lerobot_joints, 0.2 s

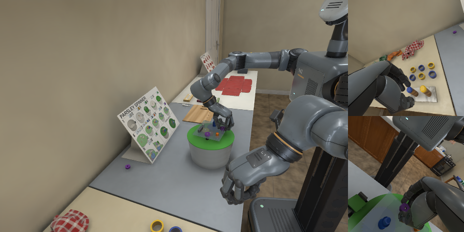R joints 86 31 -75 83 128 -92 -97, 470 36 172, 0 -1 -100, -97 25 0, 17, tips 17 31 123, 25 64 124, 6 64 124, -13 40 63. L joints 97 126 -101 100 -80 52 -173, 475 520 289, -1 -1 -100, -97 -25 1, 23, tips 16 -27 124, 25 -67 125, 6 -67 125, -13 -40 66. Torso joints 694. Base. Camera 564 835 662, 15 -87 -47, -99 -13 -7
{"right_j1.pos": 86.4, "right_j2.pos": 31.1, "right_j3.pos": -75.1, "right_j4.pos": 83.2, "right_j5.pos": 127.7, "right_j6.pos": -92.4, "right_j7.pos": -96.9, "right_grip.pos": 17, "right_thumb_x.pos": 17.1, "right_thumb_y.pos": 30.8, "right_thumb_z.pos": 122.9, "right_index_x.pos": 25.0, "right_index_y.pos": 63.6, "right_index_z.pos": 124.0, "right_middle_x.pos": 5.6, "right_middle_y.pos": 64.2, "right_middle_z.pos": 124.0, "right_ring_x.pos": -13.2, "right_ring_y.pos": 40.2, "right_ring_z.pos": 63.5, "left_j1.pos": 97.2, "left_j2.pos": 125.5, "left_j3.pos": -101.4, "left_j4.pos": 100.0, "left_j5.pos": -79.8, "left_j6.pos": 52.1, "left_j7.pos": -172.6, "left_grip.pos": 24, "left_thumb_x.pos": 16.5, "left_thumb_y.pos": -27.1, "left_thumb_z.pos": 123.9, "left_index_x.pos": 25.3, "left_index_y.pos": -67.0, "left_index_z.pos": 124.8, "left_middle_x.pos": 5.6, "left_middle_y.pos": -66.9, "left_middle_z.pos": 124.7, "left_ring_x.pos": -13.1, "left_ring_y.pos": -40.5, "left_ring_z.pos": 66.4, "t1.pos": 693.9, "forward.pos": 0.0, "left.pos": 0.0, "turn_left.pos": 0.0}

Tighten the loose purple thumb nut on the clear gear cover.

{"right_j1.pos": 84.6, "right_j2.pos": 38.1, "right_j3.pos": -75.0, "right_j4.pos": 90.9, "right_j5.pos": 127.4, "right_j6.pos": -80.0, "right_j7.pos": -81.6, "right_grip.pos": 2, "right_thumb_x.pos": 18.2, "right_thumb_y.pos": 48.4, "right_thumb_z.pos": 116.8, "right_index_x.pos": 24.0, "right_index_y.pos": 55.6, "right_index_z.pos": 120.9, "right_middle_x.pos": 5.6, "right_middle_y.pos": 54.0, "right_middle_z.pos": 119.8, "right_ring_x.pos": -13.2, "right_ring_y.pos": 40.1, "right_ring_z.pos": 61.3, "left_j1.pos": 97.1, "left_j2.pos": 125.5, "left_j3.pos": -101.5, "left_j4.pos": 100.1, "left_j5.pos": -79.9, "left_j6.pos": 51.9, "left_j7.pos": -172.5, "left_grip.pos": 24, "left_thumb_x.pos": 16.6, "left_thumb_y.pos": -27.0, "left_thumb_z.pos": 123.9, "left_index_x.pos": 24.9, "left_index_y.pos": -67.1, "left_index_z.pos": 124.8, "left_middle_x.pos": 5.6, "left_middle_y.pos": -67.0, "left_middle_z.pos": 124.7, "left_ring_x.pos": -13.3, "left_ring_y.pos": -40.5, "left_ring_z.pos": 65.6, "t1.pos": 695.0, "forward.pos": 0.0, "left.pos": 0.0, "turn_left.pos": 0.0}
